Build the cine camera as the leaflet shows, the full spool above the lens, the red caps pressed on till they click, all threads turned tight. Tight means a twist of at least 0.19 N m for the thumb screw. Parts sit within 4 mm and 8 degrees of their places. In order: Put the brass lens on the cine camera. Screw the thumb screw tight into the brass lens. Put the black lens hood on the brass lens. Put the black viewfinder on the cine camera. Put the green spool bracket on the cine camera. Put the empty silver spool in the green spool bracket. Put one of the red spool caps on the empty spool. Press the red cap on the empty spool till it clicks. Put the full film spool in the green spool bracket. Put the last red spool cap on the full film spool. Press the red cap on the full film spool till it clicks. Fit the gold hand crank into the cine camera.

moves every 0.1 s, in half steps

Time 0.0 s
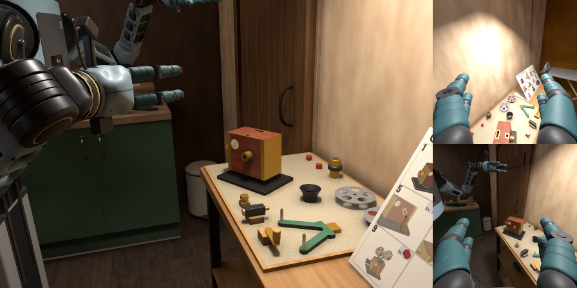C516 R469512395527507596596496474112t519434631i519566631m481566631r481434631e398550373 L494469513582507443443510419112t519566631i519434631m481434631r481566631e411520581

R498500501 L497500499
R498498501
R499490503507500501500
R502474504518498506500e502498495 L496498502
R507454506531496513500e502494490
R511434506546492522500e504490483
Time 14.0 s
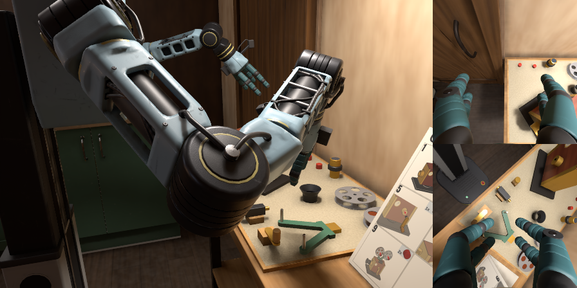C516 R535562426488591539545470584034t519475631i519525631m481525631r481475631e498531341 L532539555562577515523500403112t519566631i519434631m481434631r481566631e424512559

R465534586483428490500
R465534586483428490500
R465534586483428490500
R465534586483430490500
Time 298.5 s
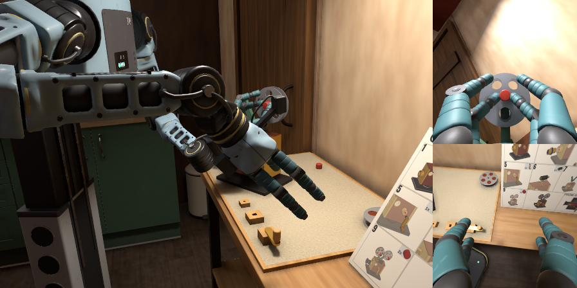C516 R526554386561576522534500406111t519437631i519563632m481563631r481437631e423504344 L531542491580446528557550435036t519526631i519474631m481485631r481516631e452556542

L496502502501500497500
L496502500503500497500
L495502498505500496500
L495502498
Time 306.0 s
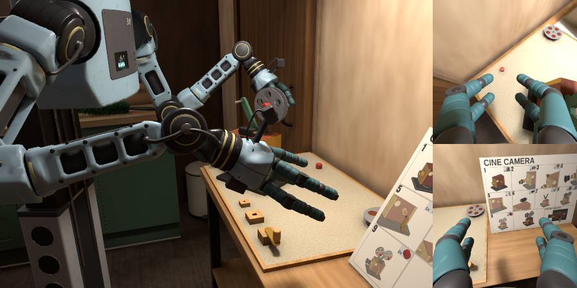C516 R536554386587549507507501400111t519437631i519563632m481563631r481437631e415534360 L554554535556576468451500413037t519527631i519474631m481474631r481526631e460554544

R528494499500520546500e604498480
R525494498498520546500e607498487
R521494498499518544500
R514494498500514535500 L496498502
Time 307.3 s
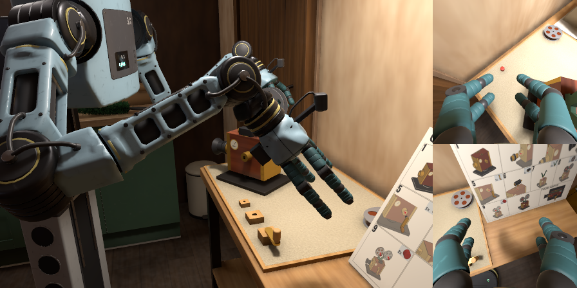C516 R542554386564576495493500400111t519437631i519563632m481563631r481437631e440534359 L553554536556576469451500413037t519527631i519474631m481474631r481526631e459554544

B500491539
B501489552
B501486562
B501484570
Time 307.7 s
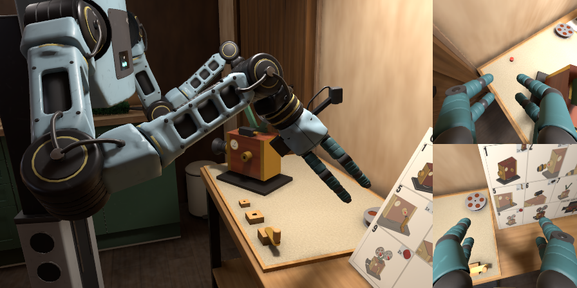C516 R553554400564576504506500400111t519437631i519563632m481563631r481437631e455534359 L543554550560576477464500407037t519527631i519474631m481474631r481526631e449554545

B501483576
B502483579
B502482580
B502482578
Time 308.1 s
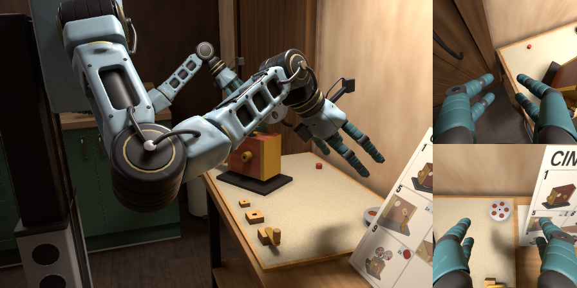C516 R564554421562576517525500403111t519437631i519563632m481563631r481437631e480534362 L525553566563576489482500402037t519527631i519474631m481474631r481526631e432554542

B501483573
B501485566
B501488557
B501490546
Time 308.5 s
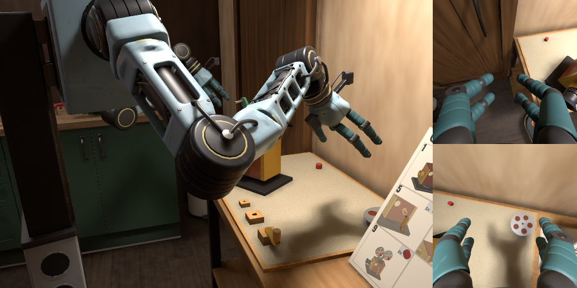C516 R572554447557576530546500411111t519437631i519563632m481563631r481437631e500534370 L502553580564576503504500400037t519527631i519474631m481474631r481526631e418554537

B500493534
B500495520
hold
hold
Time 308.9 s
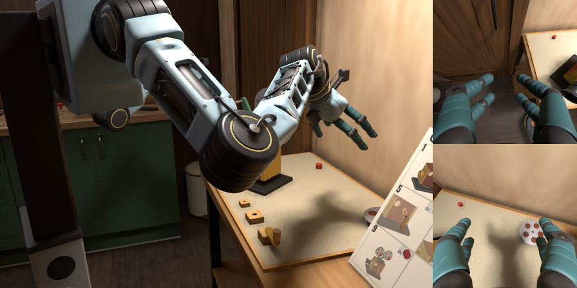C516 R573554455555576534552500415111t519437631i519563632m481563631r481437631e506534374 L495554583564576507511500401037t519527631i519474631m481474631r481526631e414554535

hold
hold
R494496502500494500500t500503500i500498500m500496500r500504500 L497492499494500502500m500499500
R492494506500488500500t500512500i500489500m500488500r500513500 L498482494489498505500
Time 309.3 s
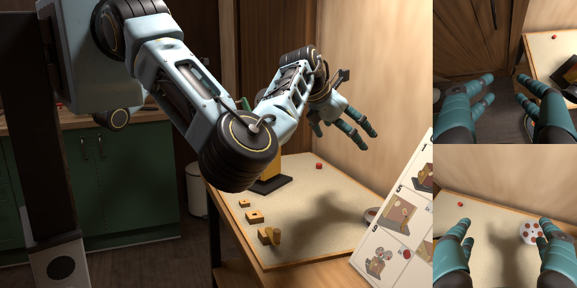C516 R573554455555576534552500415110t519437631i519563632m481563631r481437631e506534373 L495553583564577507511500401037t519527631i519474631m481474631r481526631e414554535

R488488512502476499500m500488500 L496466491478496509500
R483484516502466499500t500511499i500490499m500488500r500512500 L496452486469494513500e539474546
R479480522502454499500t500511500i500490499m500489500r500511500 L495440483459492517500e536462565
R478478525502448499500t500504500i500490499m500495500r500505500 L495434478455490521500e531452578
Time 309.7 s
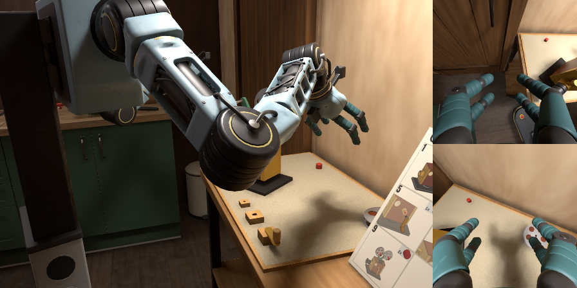C516 R571552458549576543565500424083t519452631i519551631m481549631r481451631e506532371 L495547581559581497514486402037t519527631i519474631m481473631r481526631e419551541

R477474527504444500500t500505500i500496500m500495500r500505500 L494436474451490523500e522448578
R475474528504444500500i500495500m500497500r500503500 L491444469451490523500e506446576
R475474528504444500500t500507500i500491501m500489500r500511500 L488456457449490524500e489452567
R475474528504444500500t500501500i500497500m500498500r500502500 L484470448448490522500e478460555
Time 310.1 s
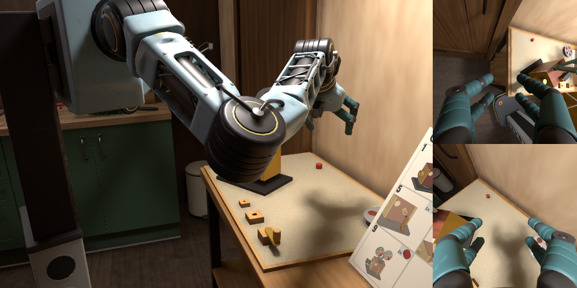C516 R567548463533575557585501448071t519457631i519544631m481543631r481457631e509528370 L494538576550584478523463410037t519527631i519474631m481473631r481526631e421542553

R475474528504442500500t500508500i500488500m500488500r500512500 L482482438448490522500e477472538
R475476528504442500500t500498500i500502500m500503500r500497500 L485492433448490522500e476482525
R476476530504442498500 L485498428448490522500e475490517
R476476530504442498500 L485504428447490523500e471492514
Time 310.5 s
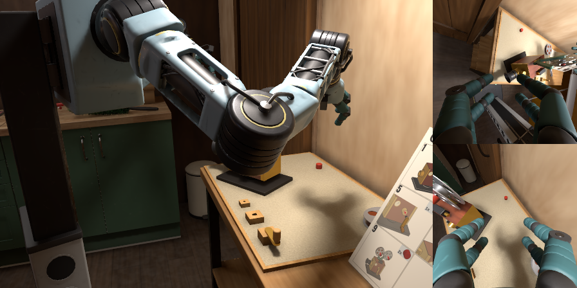C516 R563544468514574566597502477065t519459631i519540632m481540631r481460631e512527372 L491536565541581458534443425037t519527631i519474631m481473631r481526631e417539558

R476474530504442498500 L485512435447490523500e463494511
R474474531504442500500 L486522441448488520500e458496509
R474474531504444500500 L487536453451484517500e445500504
R475474532503444501500 L489550463453478513500e433502500
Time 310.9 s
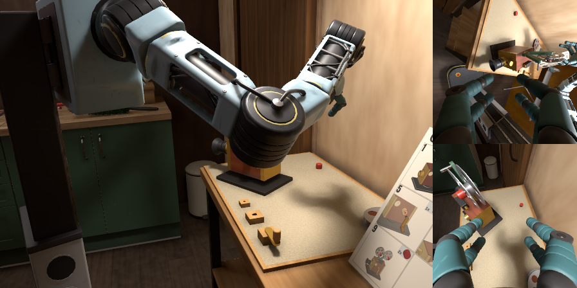C516 R559541473492573568600502509070t519457631i519542632m481543631r481457631e517527379 L490539555536571439545430445037t519527631i519474631m481473631r481526631e410538560

R476474530502444499500 L490564476458470509500e425510488
R476474532502444499500 L492576482461462506500e427522470
R474474531504442498500 L492584486464458502500
R475476532504444498500 L493586488466454501500
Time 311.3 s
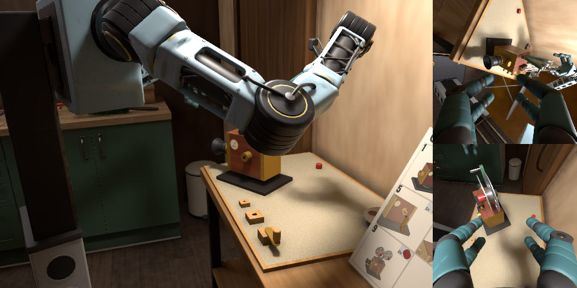C516 R555537478472572564592502539070t519457631i519543632m481543631r481457631e523526389 L489549552545557432556422472037t519527631i519474631m481473631r481526631e399541556

R474478531504444498500 L493586488468454501500
R475482532502448499500 L493586488468454502500
R474490531502456499500 L493588488468454502500
R473500529502468499500 L493588490468454502500
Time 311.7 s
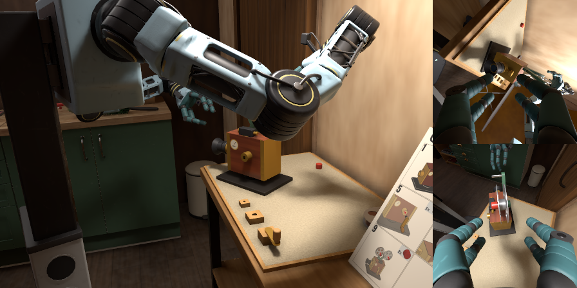C516 R551534483455571554577500564070t519457631i519543632m481543631r481457631e528523401 L488563550562546436560420501037t519527631i519474631m481473631r481526631e390547545

R475508524502480499500 L493588488468454502500
R481512517 L493586488468454502500
R487508510500496500500 L496582484468456502500
L499576483470458502500
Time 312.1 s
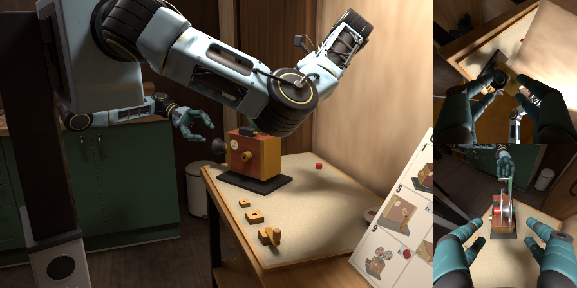C516 R547535486450571550571500571070t519457631i519543632m481543631r481457631e528524404 L488577549576535446557424530037t519527631i519474631m481473631r481526631e385552532

L506564478477464501500
L511548476483472501500
L514528477490482502500
L513514479
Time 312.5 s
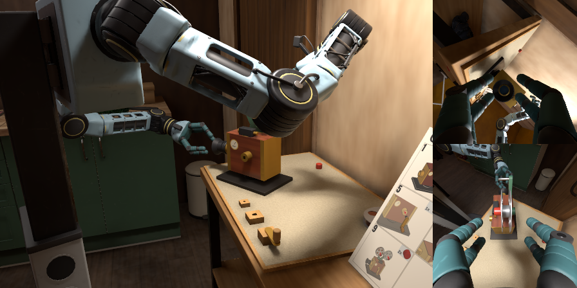C516 R547535486450571550571500571070t519457631i519543632m481543631r481457631e528524405 L490586546585530456551429548037t519527631i519474631m481473631r481526631e385554522

L509504485
hold
hold
hold
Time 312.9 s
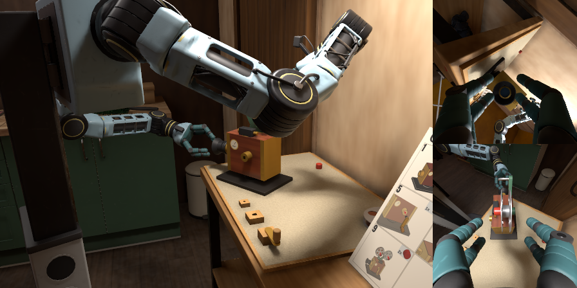C516 R547535486450571550571500571070t519457631i519543632m481543631r481457631e528524405 L491586544585530457550429550037t519527631i519474631m481473631r481526631e385554521

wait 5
R494504502t500503500i500497500m500496500r500504500 L501498497
R490512507t500510499i500486499m500485499r500515499 L505498491
R479524513t500504500i500494500m500494500r500506500 L511498485
R474532520t500499500i500501500m500501500r500499500 L516498480499500498500
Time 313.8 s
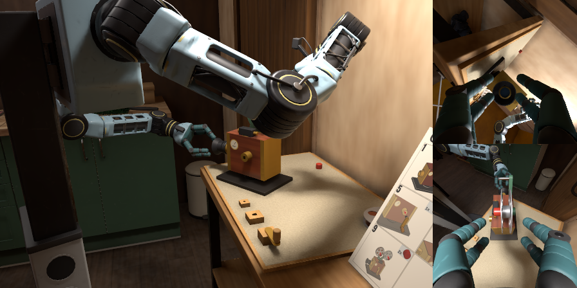C516 R546537487450571550571500571055t519463631i519535631m481534631r481466631e527525405 L492586543585530457550429550037t519527631i519474631m481473631r481526631e386554521

R468538522i500506500 L518496477
R469538524501500502500t500497500 L518496477
R473534522m500503500r500497500 L517496478
R475530519 L514496481
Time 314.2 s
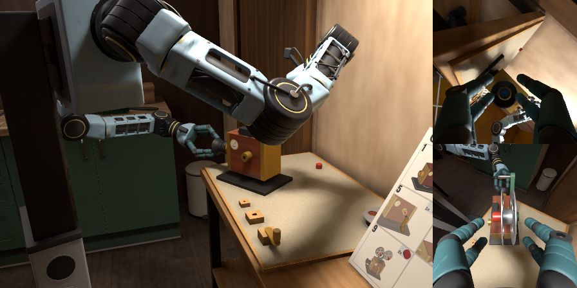C516 R542542491450571550571500571065t519459631i519540631m481539631r481461631e525528405 L495586540585530457550429550037t519527631i519474631m481473631r481526631e387555519

R481524517 L511496485
R485516511 L510496487
R490510507 L507496491
L506498493
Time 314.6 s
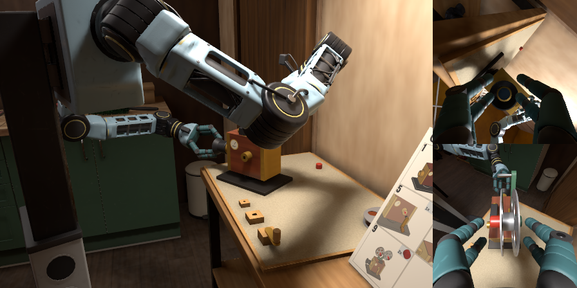C516 R539547493449570550571501571065t519459631i519540631m481540631r481460631e524530406 L497585538585529457550429550037t519527631i519474631m481473631r481526631e388555519

L502498495
hold
R499498498 Lr500500499
hold
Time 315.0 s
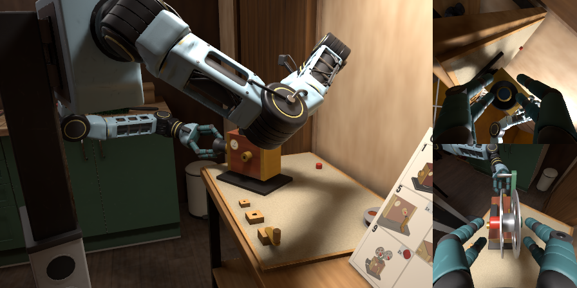C516 R539547494449570550571500571065t519459631i519540631m481540631r481460631e524530406 L497585537585529457550429550037t519527631i519474631m481473631r481527631e388555519

hold
hold
Rt500506500i500494500m500494500r500506500 Lm500501500
Rt500512500i500488500m500488500r500512500
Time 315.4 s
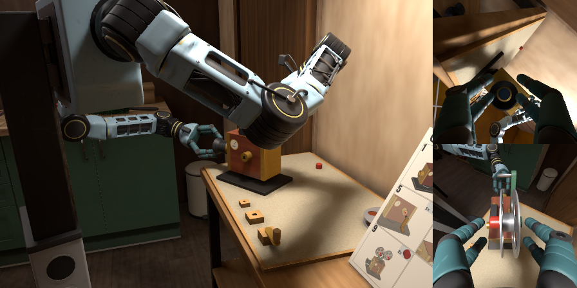C516 R539547494449570550571500571061t519462631i519539631m481539631r481462631e524530406 L497585537585529457550429550037t519527631i519474631m481473631r481527631e388555519

Rt500512500
Rt500512500i500488500m500488500r500512500 Lr500500501
Rt500509500i500487500m500488500r500512500
Rt500499500i500500499m500487500r500512500
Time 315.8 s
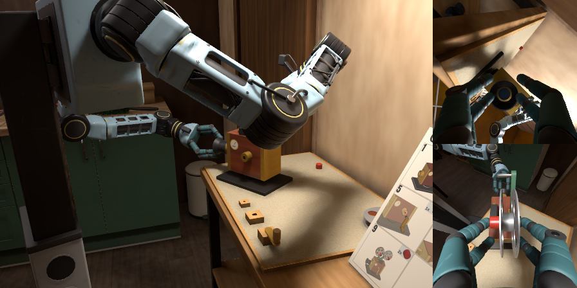C516 R539547494449570550571500571045t519471632i519531632m481524631r481476631e524530406 L497585537585529457550429550037t519527631i519474631m481473631r481527631e388555519

Ri500500499m500488500r500512500
Rt500509498i500487497m500492497r500508497
Rt500521494i500471491m500480490r500520490
Rt500531488i500458481m500469480r500531480 Lr500499500
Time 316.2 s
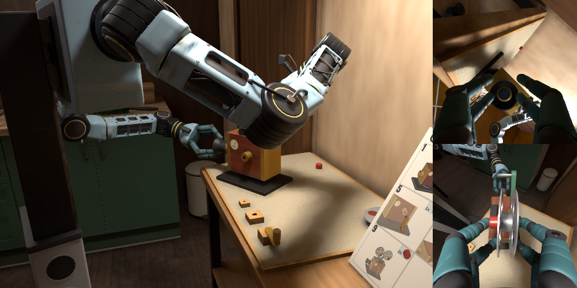C516 R539547494449570550571500571044t519471631i519531631m481516630r481485630e524530406 L497585537585529457550429550037t519527631i519474631m481474631r481527631e388555519

Rt500532486i500454477m500467478r500532479
Rt500531487m500468479r500530481
Rr500529482
hold
Lr500499499
hold
hold
hold
Lr500499500
hold
Rr500529483
Rm500468480
hold
Ri500455477
hold
hold
Rr500528483
Lr500499501
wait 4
Rr500528484
Lr500499499
hold
hold
hold
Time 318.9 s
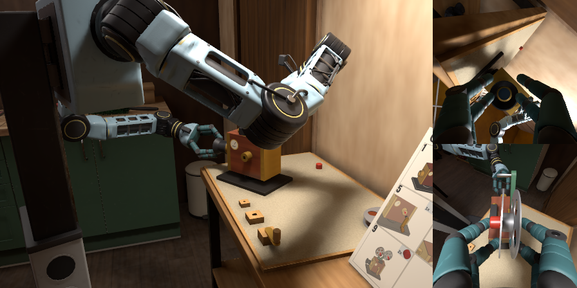C516 R539547494450570550571500571041t519473630i519530631m481515629r481486628e524530406 L498585537585529457550429550037t519527631i519474631m481473631r481526631e388555519

Ri500455476
hold
hold
hold
Lm500500499
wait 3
Lm500500501
hold
Rr500527484
Rr500527484
Rr500527485
hold
Lm500501500
R500498500498500501500 Lr500500501
R501498502
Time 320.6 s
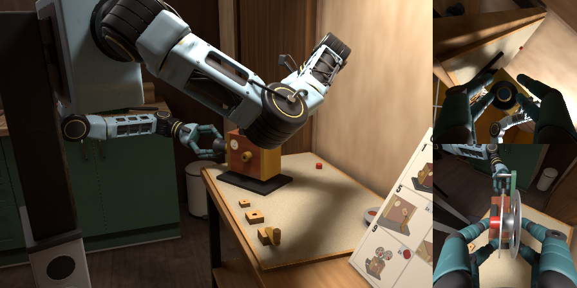C516 R539547494449571550571501571041t519473630i519530631m481515629r481486628e524530406 L497585537585529457550429550037t519527631i519474631m481473631r481527631e388555519

R503498503497500503500m500469481
R503498503497500503500
R503498503497500503500
R503498503497500503500
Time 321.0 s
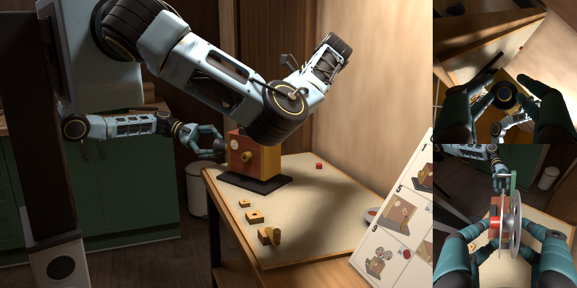C516 R540547494448570548570503571041t519473630i519530631m481515629r481486629e525529408 L497585537585529457550429550037t519527631i519474631m481474631r481527632e388555519

Lr500499499
hold
hold
hold
Rr500527486
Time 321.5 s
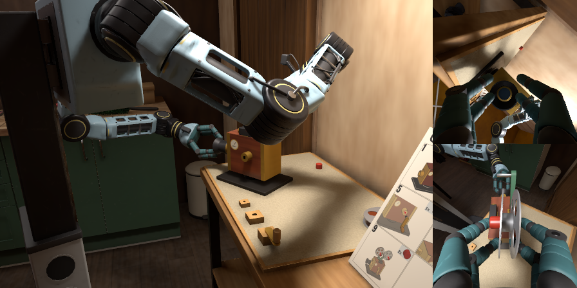C516 R540547495447570548570504571041t519473630i519529631m481515629r481486629e525529409 L497585537585529457550429550037t519527631i519474631m481474631r481527631e388555519

hold
hold
Rt499531487
hold
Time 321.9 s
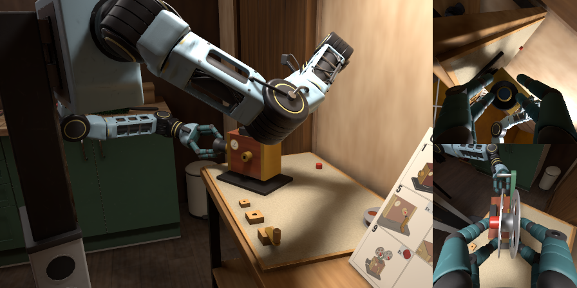C516 R540547495447570548570504571041t519473630i519529631m481515629r481486629e525529409 L497585537585529457550429550037t519527631i519474631m481474631r481527631e388555519

hold
hold
R497500499t500521493i500468488m500478490r500518492
R497500497501500497500t500505499i500492498m500495498r500504498
R496500495503500497500t500499500i500502500m500502500r500498500
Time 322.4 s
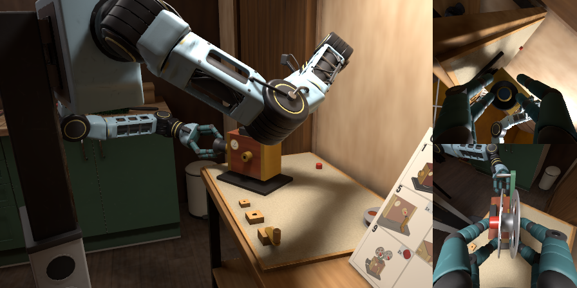C516 R540547495448570548570504571043t518472630i519530631m481516630r481485629e525529409 L498585537585529457550429550037t519527631i519474631m481474631r481527631e388555519

R492500492505500496500t500497500i500504500m500503500r500496500
R492500492505500496500t500494500i500506500m500509500r500491500 L494498502
R492500492t500482500i500518500m500527501r500472501 L489498509m500500499
R496498495503500497500i500514500r500475502 L478498520
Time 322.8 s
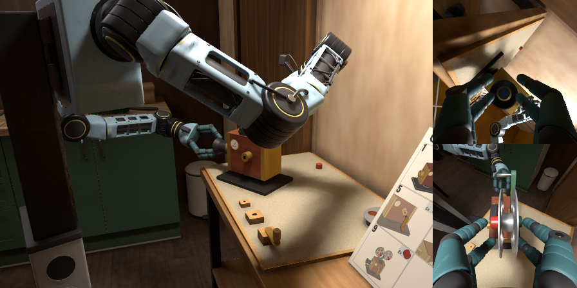C516 R539547494449570549570501571064t518461631i519540631m481530631r481471630e524530407 L497585538585529457550429550037t519527631i519474631m481474631r481526631e388555519

Rt500492500i500507500m500518501 L468500531
R497498499 L461500536m500500501
Ri500498500 L461500536m500500501
L468500531
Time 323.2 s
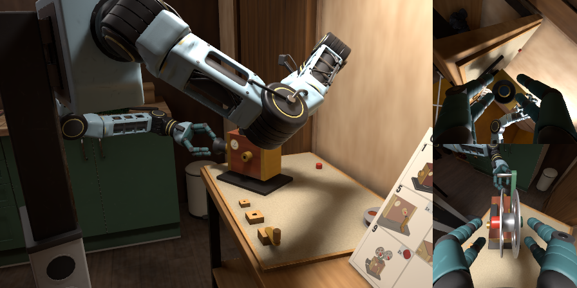C516 R539547494450571550571500571072t518456631i519544631m481542631r481458631e524530406 L492585543585530457550429550037t519527631i519474631m481474631r481526631e385554521

L475500524
L484500513
hold
hold
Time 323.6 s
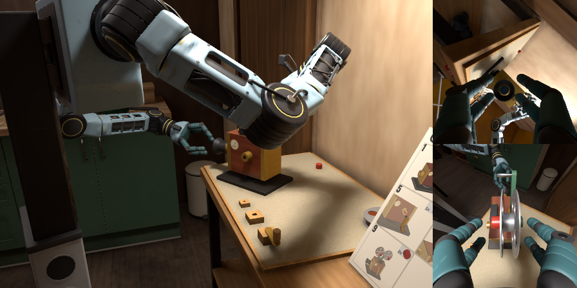C516 R539547494450571550570500571071t518457631i519544631m481542631r481458631e524530406 L489585546585529457550429550037t519527631i519474631m481474631r481526631e384554522

R499498498
R504492494
R510482487
R520468476
R529454466
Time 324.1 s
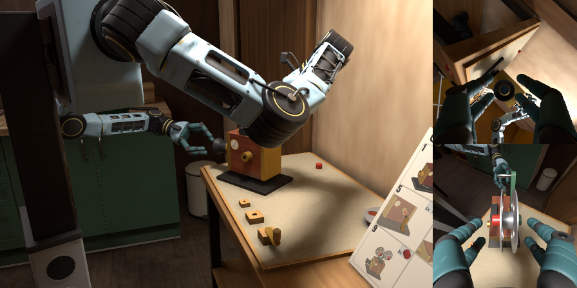C516 R540545493450571550571500571071t518457631i519544631m481542631r481458631e525529406 L489585546585529457550429550037t519527631i519474631m481474631r481526631e384554522

R536446461
R537442458
R531452465
R523462473
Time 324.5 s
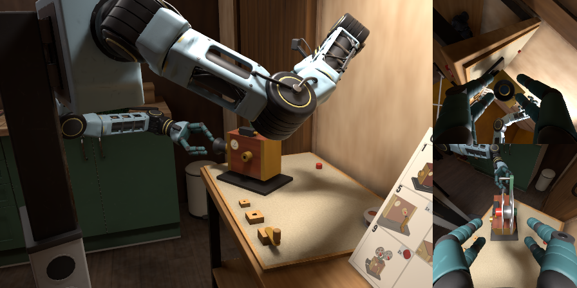C516 R547536486450571550571500571071t518457631i519544631m481542631r481458631e527524404 L489585546585530457550429550037t519527631i519474631m481474631r481526631e384554522

R513478484
hold
hold
hold
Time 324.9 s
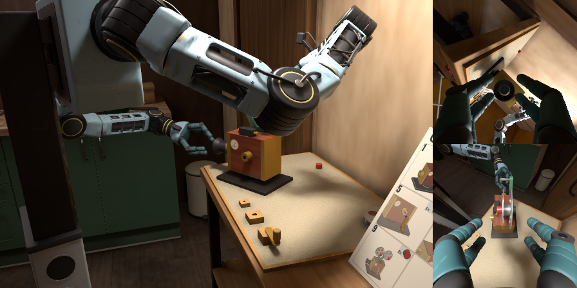C516 R548534484450571550570500571071t518457631i519544631m481542631r481458631e528523404 L489585546585530457550429550037t519527631i519474631m481474631r481526631e384554522

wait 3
L499498498
hold
hold
R507506491497500497500t500489501i500511500m500512500r500488500 L499496503504502500500
R516518480493500494500t500483501i500519500m500521500r500479500 L500492506512504502500
R532536463488498488500t500483500e507482480 L503484516521506504500
R546552446483496481500t500489499e508474468 L503478523531510506500
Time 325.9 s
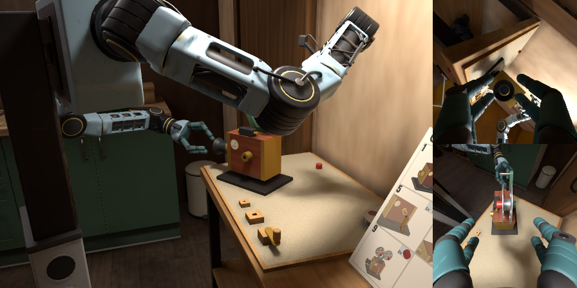C516 R551536482451573548570500571100t518442632i519558632m481558632r481442632e528522403 L489584547584532457551427546037t519527631i519474631m481474631r481526631e384553523

R561566429479496476500 L504470531540514507500
R570576418475496472500i500502500 L505468533547516508500
R574582412472496470500 L506464534551516509500
R576584412472494469500 L507464536551516509500
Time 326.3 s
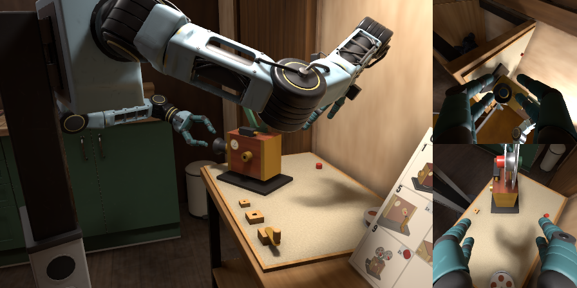C516 R560546472460583539569499573110t518437631i519563631m481563631r481437631e529519397 L490581551580544459557422527037t519527631i519474631m481474631r481526631e383551531

R577584411472494469500 L507464536551518509500
R577584411472494469500 L505464537551518509500
R577584411472496469500 L507464536551518509500
R577586411472496469500 L506464534551516509500
